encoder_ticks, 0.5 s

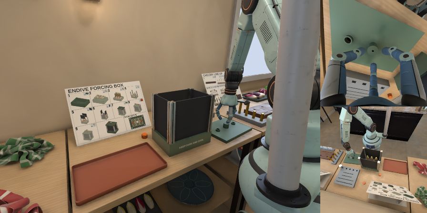R joints 32 27 123 11 24 -123, 323 -215 74, -1 1 -100, 14 99 1, 46, tips 0 -31 147, 27 16 147, -27 15 146. Torso joints 274. Base. Camera -175 555 449, 80 -50 -34, -54 -84 0
2410,2360,3444,2170,2321,646,46,0,-31,147,27,16,147,-27,15,146,274,0,0,2048

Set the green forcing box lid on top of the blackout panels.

2412,2412,3439,2193,2275,619,46,0,-31,147,27,16,147,-27,15,146,274,0,0,2048
